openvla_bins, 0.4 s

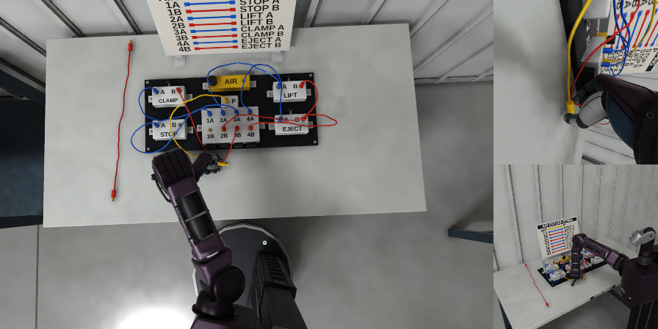R -102 1 1255, 72 15 68, 11 -99 10, 14, tips 12 21 104, 13 59 105, 6 37 62, -8 34 56, -18 32 50. Base. Camera 2113, -1 -11 -99

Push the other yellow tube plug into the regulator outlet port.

129 127 126 128 128 128 41 128 128 128 128 127 128 128 128 128 128 128 128 128 128 128 128 128 128
